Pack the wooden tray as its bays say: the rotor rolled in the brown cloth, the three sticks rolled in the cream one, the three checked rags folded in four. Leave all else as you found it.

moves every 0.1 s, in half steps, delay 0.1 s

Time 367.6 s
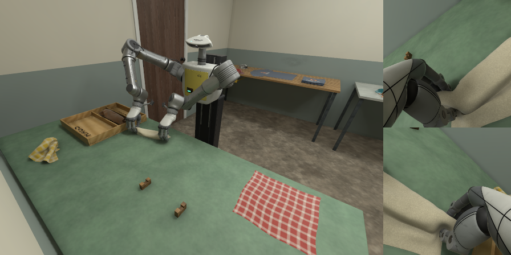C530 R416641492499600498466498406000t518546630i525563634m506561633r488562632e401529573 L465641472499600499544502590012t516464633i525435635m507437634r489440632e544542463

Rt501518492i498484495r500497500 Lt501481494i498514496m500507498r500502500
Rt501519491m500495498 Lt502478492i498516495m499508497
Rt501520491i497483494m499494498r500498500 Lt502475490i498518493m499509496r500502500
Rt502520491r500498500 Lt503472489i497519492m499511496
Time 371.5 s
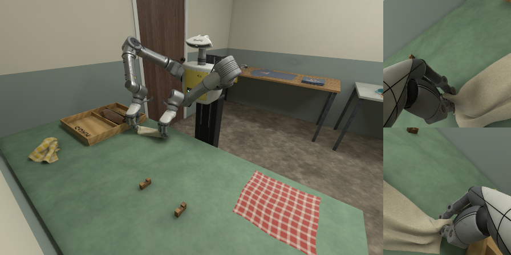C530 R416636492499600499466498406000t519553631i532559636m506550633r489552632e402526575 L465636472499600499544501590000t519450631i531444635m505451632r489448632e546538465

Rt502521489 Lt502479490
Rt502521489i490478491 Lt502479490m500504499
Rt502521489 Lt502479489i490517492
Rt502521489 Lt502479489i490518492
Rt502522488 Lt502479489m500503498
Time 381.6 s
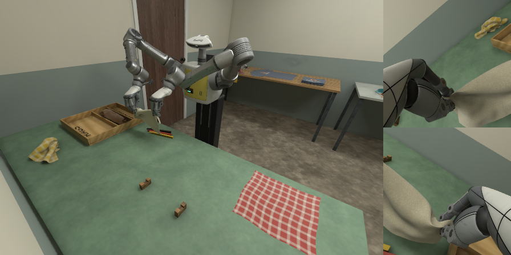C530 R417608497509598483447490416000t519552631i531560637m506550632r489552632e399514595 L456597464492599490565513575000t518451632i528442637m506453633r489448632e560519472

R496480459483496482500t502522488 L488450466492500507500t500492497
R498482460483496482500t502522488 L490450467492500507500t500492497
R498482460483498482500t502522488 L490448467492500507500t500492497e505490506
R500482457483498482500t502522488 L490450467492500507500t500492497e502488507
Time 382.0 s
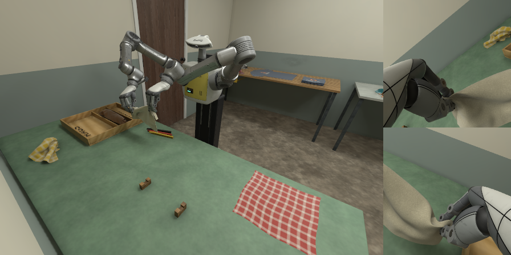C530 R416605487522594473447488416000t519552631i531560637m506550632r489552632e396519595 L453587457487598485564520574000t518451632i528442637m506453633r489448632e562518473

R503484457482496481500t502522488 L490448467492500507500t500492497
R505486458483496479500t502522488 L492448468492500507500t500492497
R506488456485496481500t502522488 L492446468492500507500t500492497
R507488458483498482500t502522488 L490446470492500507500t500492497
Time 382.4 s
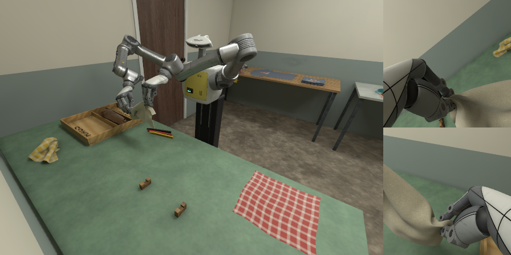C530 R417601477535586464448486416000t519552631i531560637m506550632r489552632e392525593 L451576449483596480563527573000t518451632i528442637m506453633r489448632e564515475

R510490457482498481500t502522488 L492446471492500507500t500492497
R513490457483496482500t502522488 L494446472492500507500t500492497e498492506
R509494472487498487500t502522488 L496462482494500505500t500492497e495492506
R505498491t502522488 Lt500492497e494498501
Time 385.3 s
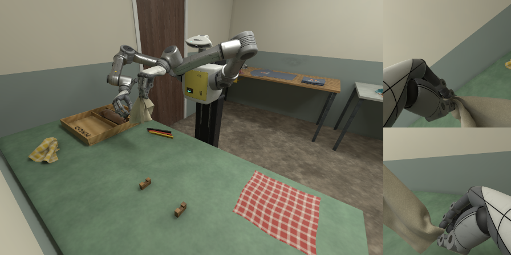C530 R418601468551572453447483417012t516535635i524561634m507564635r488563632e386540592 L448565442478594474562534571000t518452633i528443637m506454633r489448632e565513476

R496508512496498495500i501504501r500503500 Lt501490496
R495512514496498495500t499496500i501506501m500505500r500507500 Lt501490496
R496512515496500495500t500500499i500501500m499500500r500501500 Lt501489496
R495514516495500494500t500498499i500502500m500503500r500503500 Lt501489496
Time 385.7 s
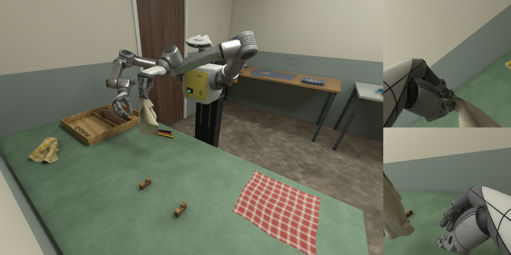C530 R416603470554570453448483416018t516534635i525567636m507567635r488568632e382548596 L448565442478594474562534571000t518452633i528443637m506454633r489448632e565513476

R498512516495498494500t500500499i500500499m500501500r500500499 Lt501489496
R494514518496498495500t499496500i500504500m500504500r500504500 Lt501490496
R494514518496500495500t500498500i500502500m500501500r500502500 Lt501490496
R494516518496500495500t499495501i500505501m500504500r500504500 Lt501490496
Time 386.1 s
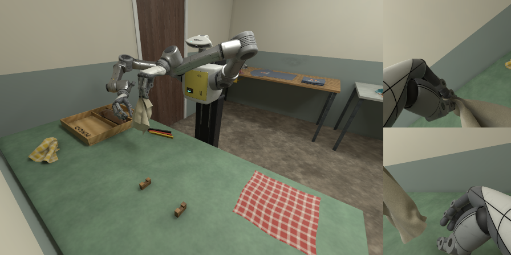C530 R414606474557566451448483417021t516532634i525569635m506570635r488570631e379557600 L448565442478594474562534571000t518452633i528443637m506454633r489448632e565513476

R497514518496498495500t499493500i500507500m500507500r500507500 Lt501490496
R497510513t498491500i500510500m500510500r500509500 Lt501490496
Rt498490500i500510500m500511500r500510500 L502498501t501489496
Rt499491500i500509500m500509500r500509500 Lt501489496
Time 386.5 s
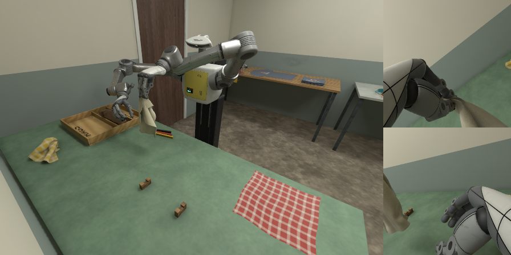C530 R413609476559564450448483416039t514524634i525579635m507579635r488579631e377565605 L448565442478594474562534571000t518452633i528443637m506454633r489448632e565513476

Lt501489496
Lt501490496
Lt501490496
Lt501490496
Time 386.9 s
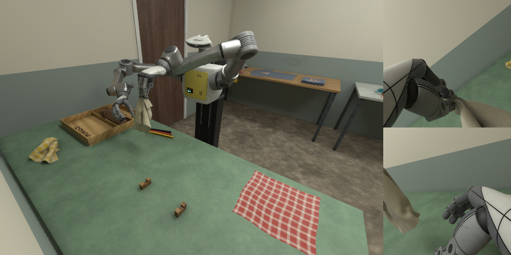C530 R413609476559564450448483416053t513517634i525586635m507586635r488586631e377565605 L448565442478594474562534571000t518452633i528443637m506454633r489448632e565513476

Lt501490496
Lt501490496
Lt501489496
Lt501489496
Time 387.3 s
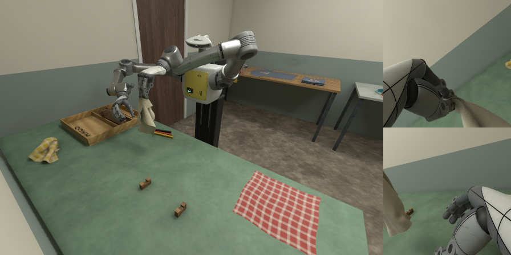C530 R413609476559564450448483416053t513516634i525586635m507586635r488586631e377565605 L448565442478594474562534571000t518452633i528443637m506454633r489448632e565513476

Lt501490496
Lt501490496
Lt501490496
Lt501489496
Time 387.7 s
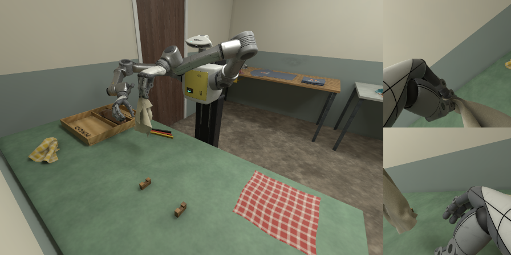C530 R413609476559564450448483416053t513516634i525586635m507586635r488586631e377565605 L448565442478594474562534571000t518452633i528443637m506454633r489448632e565513476

Lt501489496
Lt501490496
Lt501490496
Lt501490496
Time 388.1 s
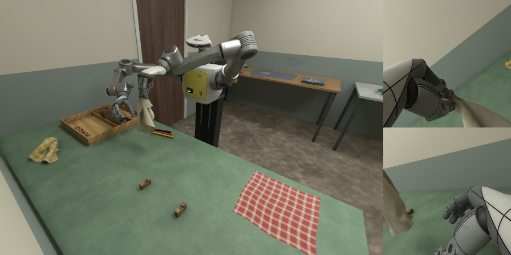C530 R413609476559564450448483416053t513516634i525586635m507586635r488586631e377565605 L448565442478594474562534571000t518452633i528443637m506454633r489448632e565513476

Lt501490496
Lt501489496
Lt501489496
Lt501490496
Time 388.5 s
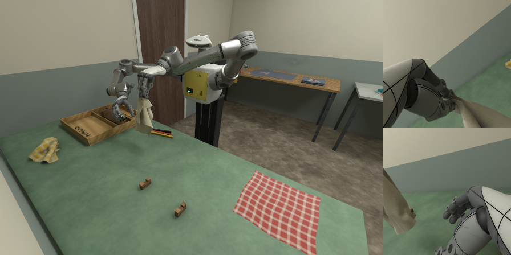C530 R413609476559564450448483416053t513516634i525586635m507586635r488586631e377565605 L448565442478594474562534571000t518452633i528443637m506454633r489448632e565513476

Lt501490496
Lt501490496
Lt501489496
Lt501489496
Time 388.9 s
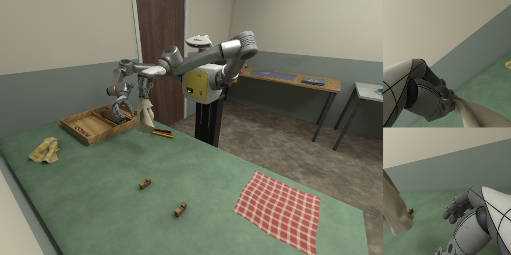C530 R413609476559564450448483416053t513516634i525586635m507586635r488586631e377565605 L448565442478594474562534571000t518452633i528443637m506454633r489448632e565513476

Lt501490496
Lt501490496
Lt501490496
Lt501490496
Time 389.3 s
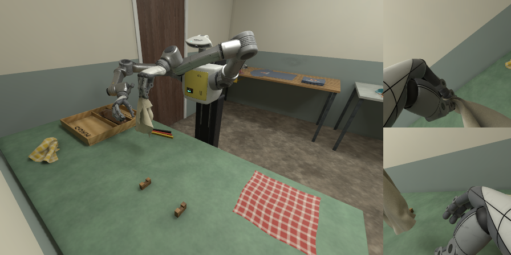C530 R413609476559564450448483416053t513516634i525586635m507586635r488586631e377565605 L448565442478594474562534571000t518452633i528443637m506454633r489448632e565513476

Lt501489496
Lt501489496
Lt501490496
Lt501490496
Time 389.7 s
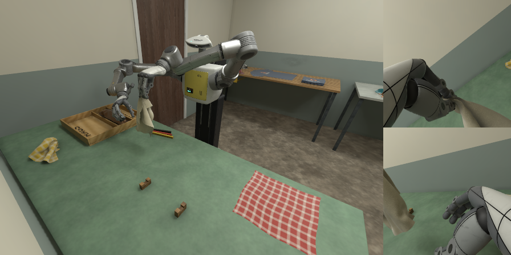C530 R413609476559564450448483416053t513516634i525586635m507586635r488586631e377565605 L448565442478594474562534571000t518452633i528443637m506454633r489448632e565513476

Lt501490496
Lt501489496
Lt501489496
Lt501490496
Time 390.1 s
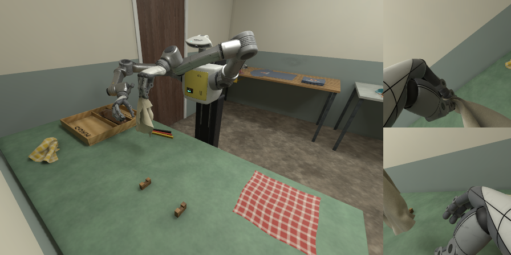C530 R413609476559564450448483416053t513516634i525586635m507586635r488586631e377565605 L448565442478594474562534571000t518452633i528443637m506454633r489448632e565513476

Lt501490496
Lt501490496
Lt501490496
Lt501489496
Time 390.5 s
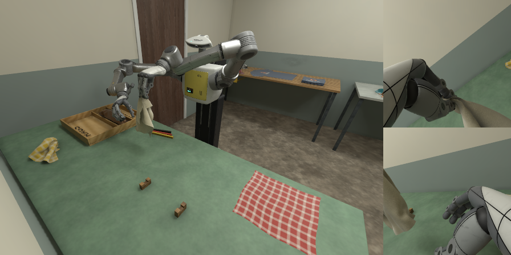C530 R413609476559564450448483416053t513516634i525586635m507586635r488586631e377565605 L448565442478594474562534571000t518452633i528443637m506454633r489448632e565513476

Lt501489496
Lt501490496
Lt501490496
Lt501490496
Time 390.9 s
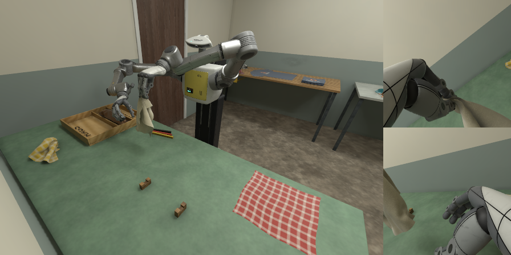C530 R413609476559564450448483416053t513516634i525586635m507586635r488586631e377565605 L448565442478594474562534571000t518452633i528443637m506454633r489448632e565513476

Lt501489496
Lt501489496
Lt501490496
Lt501490496
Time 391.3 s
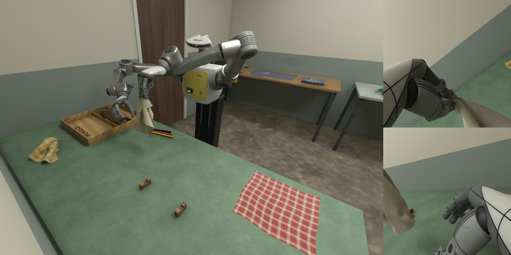C530 R413609476559564450448483416053t513516634i525586635m507586635r488586631e377565605 L448565442478594474562534571000t518452633i528443637m506454633r489448632e565513476

Lt501490496
R507494498t500499500r500501500 Lt501490496
R520482480500504493500t499496500i500504500m500504500r500504500 Lt501489496
R536470460504508485500t500499500i500501500m500501500r500501500 Lt501489496
R544468453505508484500t500497500i500503500m500503500r500503500 Lt501490496
R540474458504508485500i500501500m500501500r500501500 Lt501490496
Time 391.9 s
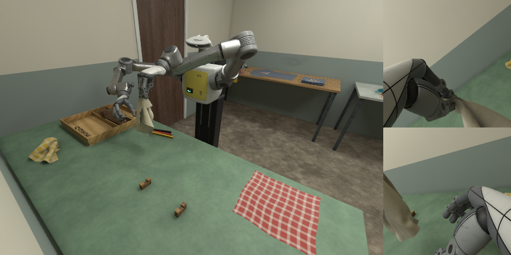C530 R416606472561561449445487418058t513514634i525588635m507588635r488589631e379560600 L448565442478594474562534571000t518452633i528443637m506454633r489448632e565513476

R536482467504508488500t499495500i500505500m500505500r500505500 Lt501490496
R532490474503506492500t499493500i500507500m500507500r500507500 Lt501489496
R530496478t499493500i500508500m500508500r500508500 Lt501489496
R529500479 Lt501490496
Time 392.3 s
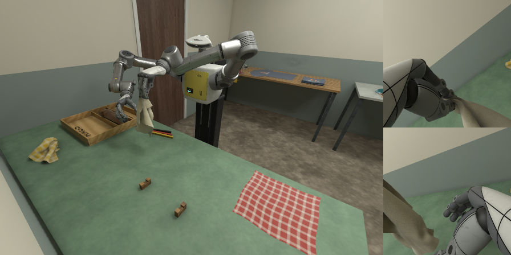C530 R424602464564556448440495420067t512509634i525593635m507593635r488594631e385547589 L448565442478594474562534571000t518452633i528443637m506454633r489448632e565513476

R529502482500500500500i500502500 Lt501490496
R528504484e520492467 Lt501490496
R523506487 Lt501490496
R519510489 Lt501489496
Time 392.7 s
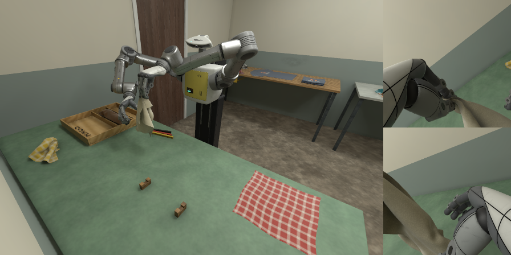C530 R430603459565556448440495420076t511505634i525597635m507598635r488598631e391541581 L449565442478594474562534571000t518452633i528443637m506454633r489448632e565513476

R516514492 Lt501489496
R512516494 Lt501490496
R507510498 Lt501490496
Lt501490496
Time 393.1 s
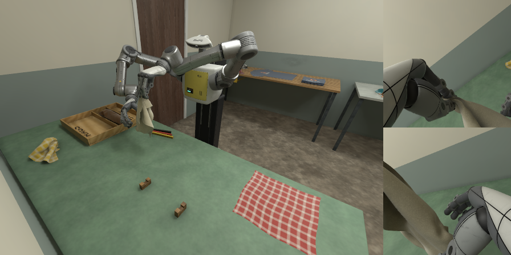C530 R433606457565556448440495420076t511505634i525597635m507598635r488598631e394539576 L449565442478594474562534571000t518452633i528443637m506454633r489448632e565513477

R502500504 Lt501489496
Lt501489496
Lt501490496
Lt501490496
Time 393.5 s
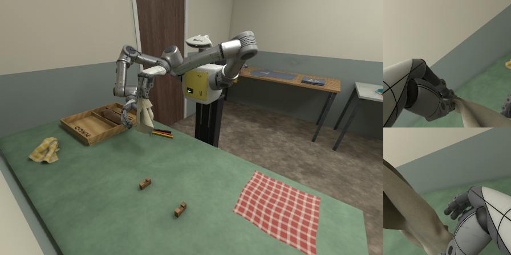C530 R433606457564556448440495420076t511505634i525597635m507598635r488598631e394539575 L449565442478594474562534571000t518452633i528443637m506454633r489448632e565513477

Lt501490496
Lt501490496
Lt501489496
Ri500498500m500498500r500498500 Lt501489496
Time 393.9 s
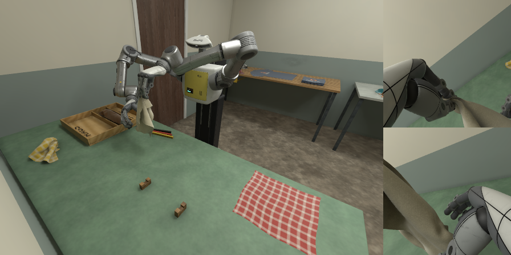C530 R433607457564556448440495420076t511505634i525597635m507598635r488598631e394539575 L449565442478594474562534571000t518452633i528443637m506454633r489448632e565513476

R505498504i499500500m499500500r500496500 Lt501490496
R506498502t500507500i500496500m500498500r500494500 Lt501490496
R507500500t500500499i500499500r500499500 Lt501490496
R507500500t500502500i500496500m500495500r500498500 Lt501489496
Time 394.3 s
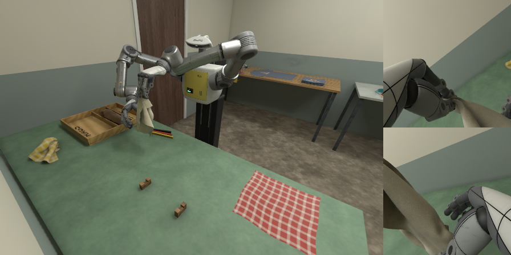C530 R433607457564556448440495420071t512508634i525595635m506596635r488594631e395539575 L449565442478594474562534571000t518452633i528443637m506454633r489448632e565513476

R506500502t501503500i500495500m500495500r500495500 Lt501489496
R506500502t501507500i500494500m500494500r500493500 Lt501490496
R506500502t501509500i500495500m500495500 Lt501490496
R506498502t502510500i500494500m500494500r500495500 Lt501490496
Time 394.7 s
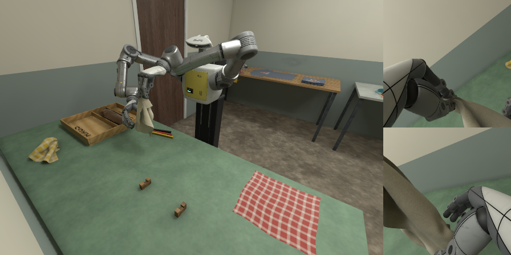C530 R434607456564556448440495420061t512512634i525589635m506590635r488588631e396538574 L449565442478594474562534571000t518452633i528443637m506454633r489448632e565513476

R506498502t501509500i500492500m500492500r500495500 Lt501490496
R506500502t501503500i500494500r500494500 Lt501489496
R506500502t500502500i500495500m500495500r500495500 Lt501489496
R505500504t500503500i500495500m500495500r500495500 Lt501490496
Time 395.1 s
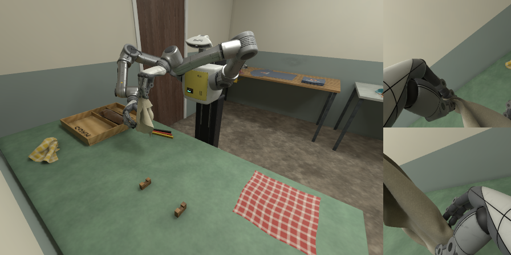C530 R435607456564556448440495420044t514521634i525581636m506581635r488582631e397537573 L449565442478594474562534571000t518452633i528443637m506454633r489448632e565513476

R505500504i500495500m500495500r500495500 Lt501490496
Rt501504500i500496500m500496500r500496500 Lt501490496
Rt500502500m500499500r500497500 Lt501490496
Rt501514497i499492498m500496498r500495500 Lt501489496
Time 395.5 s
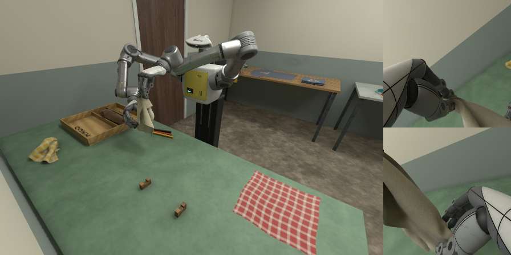C530 R435607456564556448440495420035t514525634i525575635m506576635r488576631e397537573 L449565442478594474562534571000t518452633i528443637m506454633r489448632e565513476

Rt502524494i499486497m500492498r500494500 Lt501489496
Rt501520494 Lt501490496
Rt499507498i500495499r500495500 Lt501490496
Rt498496502i500501501m500498501r500495500 Lt501490496
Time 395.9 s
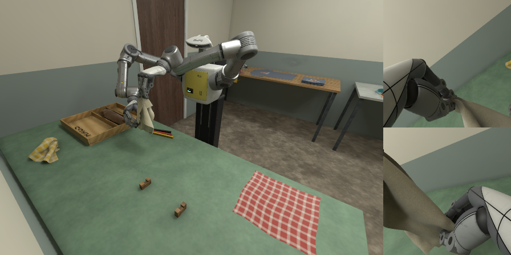C530 R435607456564556448440495420003t518546629i524562633m506568634r488570631e397537573 L449565442478594474562534571000t518452633i528443637m506454633r489448632e565513476

Rt497492504i500503502 Lt501490496
Rt498493503r500497500 Lt501489496
Rt499503499i500496499m500497499r500497500 Lt501489496
Rt501516494i499489496m500493498r500497500 Lt501490496
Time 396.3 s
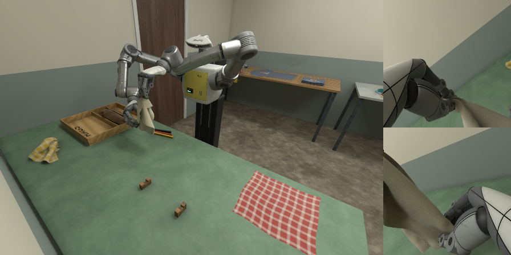C530 R435607456564556448440495420012t517538633i524565635m506567635r488565631e397537573 L449565442478594474562534571000t518452633i528443637m506454633r489448632e565513477

Rt502523491i499486495m500492498 Lt501490496
Rt501518492m500494498r500498500 Lt501490496
Rt501518492i499489496m500495498r500498500 Lt501489496
Rt501518492i498488495m500494498r500497500 Lt501489496
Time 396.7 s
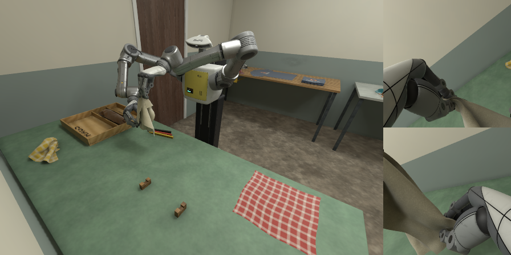C530 R435607456564556448440495420000t518546630i524560633m506562633r488562631e397537573 L449565442478594474562534571000t518452633i528443637m506454633r489448632e565513477

Rt501518492i498487495 Lt501490496
Rt501518492i498486495m499494498r500498500 Lt501490496
Rt501519492i498485495m499494498r500498500 Lt501490496
Rt501520491m500493497 Lt501490496
